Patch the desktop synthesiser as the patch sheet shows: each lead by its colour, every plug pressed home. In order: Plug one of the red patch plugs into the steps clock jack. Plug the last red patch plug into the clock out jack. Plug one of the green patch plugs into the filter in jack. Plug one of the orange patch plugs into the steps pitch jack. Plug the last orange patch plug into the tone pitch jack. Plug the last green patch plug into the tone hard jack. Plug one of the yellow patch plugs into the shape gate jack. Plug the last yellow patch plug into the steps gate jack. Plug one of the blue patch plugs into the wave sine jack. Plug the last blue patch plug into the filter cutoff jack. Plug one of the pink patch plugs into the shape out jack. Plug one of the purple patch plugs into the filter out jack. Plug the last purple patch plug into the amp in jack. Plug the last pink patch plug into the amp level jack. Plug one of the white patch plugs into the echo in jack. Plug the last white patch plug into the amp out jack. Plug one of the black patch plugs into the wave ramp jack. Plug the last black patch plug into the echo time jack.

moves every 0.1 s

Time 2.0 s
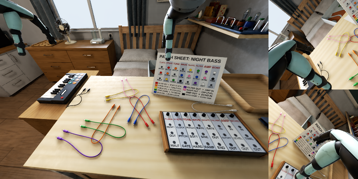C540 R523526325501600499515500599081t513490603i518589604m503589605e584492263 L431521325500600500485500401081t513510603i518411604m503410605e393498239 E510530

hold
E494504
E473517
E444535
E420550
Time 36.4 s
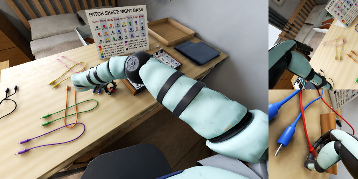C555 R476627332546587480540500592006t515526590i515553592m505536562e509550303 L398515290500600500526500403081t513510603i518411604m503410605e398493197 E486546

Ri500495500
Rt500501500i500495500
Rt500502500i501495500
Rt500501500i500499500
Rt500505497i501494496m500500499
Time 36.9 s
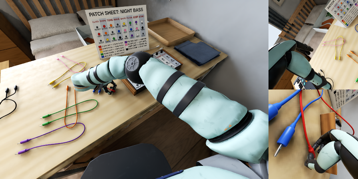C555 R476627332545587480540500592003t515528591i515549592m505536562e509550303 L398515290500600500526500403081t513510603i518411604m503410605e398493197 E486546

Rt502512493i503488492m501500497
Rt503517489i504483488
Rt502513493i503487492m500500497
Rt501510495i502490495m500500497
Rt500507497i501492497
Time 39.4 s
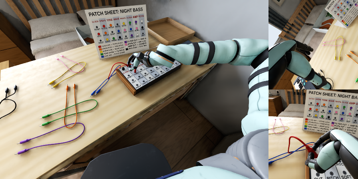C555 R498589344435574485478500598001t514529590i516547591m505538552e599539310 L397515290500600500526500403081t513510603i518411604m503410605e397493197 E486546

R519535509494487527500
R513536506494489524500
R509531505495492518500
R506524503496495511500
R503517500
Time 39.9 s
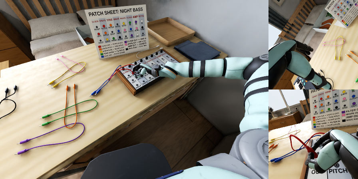C555 R503605346418547467463500593001t514529590i516547591m505538552e604550307 L398515290500600500526500403081t513510603i518411604m503410605e397493197 E486546

R502510499500500501500
Rt503516491i503486490
Rt502512494i502489493
R500499499t502507496i501493496
hold
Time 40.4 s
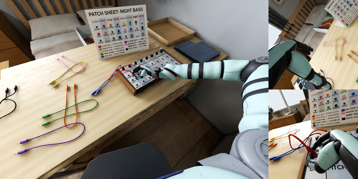C555 R503607346418547467463500593001t515529590i515547591m505538552e604553307 L398515290500600500526500403081t513510603i518411604m503410605e397493197 E486546

hold
hold
R499498499
hold
hold
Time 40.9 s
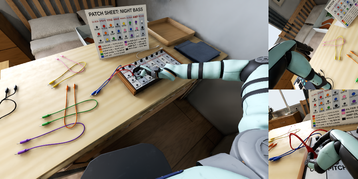C555 R503607346418547467463500593002t515528590i515547591m505538552e603553307 L398515290500600500526500403081t513510603i518411604m503410605e397493197 E486546

hold
R499500498500500501500
R498502497499500503500
R498503497498500504500
R498503497499500504500
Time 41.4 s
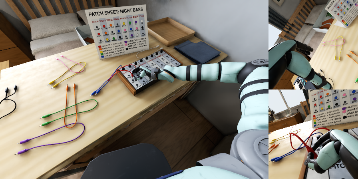C555 R502608345416543466463500593002t515528590i515547591m505538552e603555307 L398515290500600500526500403081t513510603i518411604m503410605e397493197 E486546

R498503497499500503500
R498502498499500502500
hold
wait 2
R499499499
R498501499
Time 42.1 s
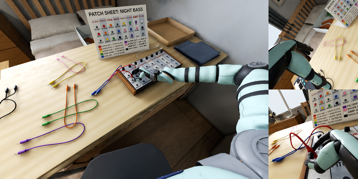C555 R501609345415541466463500593002t515528590i515547591m505538552e603558307 L398515290500600500526500403081t513510603i518411604m503410605e397493197 E486546

R498501500
R498501500
R498501500
R499501500
hold
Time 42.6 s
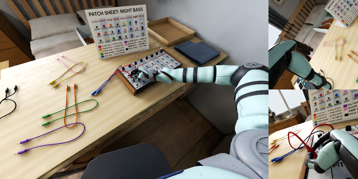C555 R500611346415541466463500593002t516528590i515547591m505538552e602559307 L398515290500600500526500403081t513510603i518411604m503410605e397493197 E486546

hold
R502499499
R505499499
R505498500
R505499500i502491495
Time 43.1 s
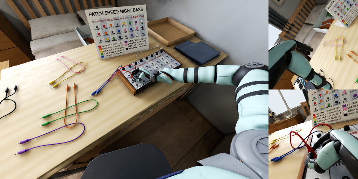C555 R501611346415541466463500593002t516528590i515547592m505538552e602559307 L398515290500600500526500403081t513510603i518411604m503410605e397493197 E486546

Rt500508497i502492495
Rt500510496i502490494
Rt500509496i501491494
Rt499508496i500492495
Rt500508496
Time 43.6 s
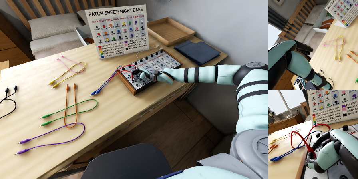C555 R502611346415540466463500593002t515528590i515548592m505538552e602558307 L398515290500600500526500403081t513510603i518411604m503410605e397493197 E486546

R502499499t501510495i502490494
R502500498t501512494i502488492
R502501498t501514493i503487491
R502502498t502515492i503485490
R501503499t502517490i502484488
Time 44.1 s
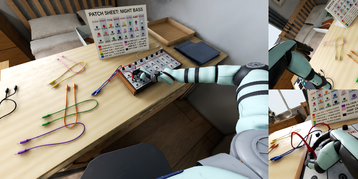C555 R502611346415540466463500593002t515528590i516548592m505538552e603559307 L398515290500600500526500403081t513510603i518411604m503410605e397493197 E486546

R501504499t502518489i503483487
R501504499
R501505499
R502505499
R502506499
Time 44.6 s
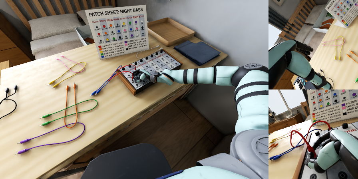C555 R502613346415540466463500593001t516529589i516548592m505538552e602560308 L397515290500600500526500403081t513510603i518411604m503410605e397493198 E486546

R501506499
R501504499
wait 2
Rt501517491
R502503499
Rt501513494i502486491
R501502499t500505498i500495497
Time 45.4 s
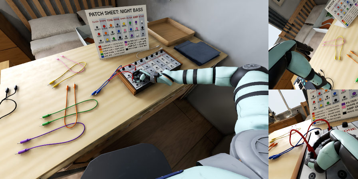C555 R502614346415540466463500593001t516529590i516548592m505538552e602560308 L397515291500600500526500403081t513510603i518411604m503410605e397493198 E486546

R501500499t500499500i500501500
R501497499t500499500
R501492499t500498500i501502500
R500486498t500497500i500502500
R500481498t499494501i499507499m500500502
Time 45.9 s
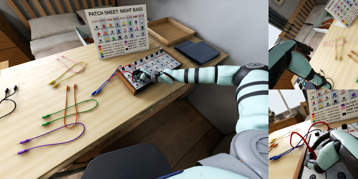C555 R502611345415541466463500593005t516527590i516550592m505538552e603558307 L398515290500600500526500403081t513510603i518411604m503410605e397493197 E486546

R500478498t499494501m500499505
R501476499t499497501i499505500
R503474501t499499500i499502500m500500505
R506470502m500500505
R505468500
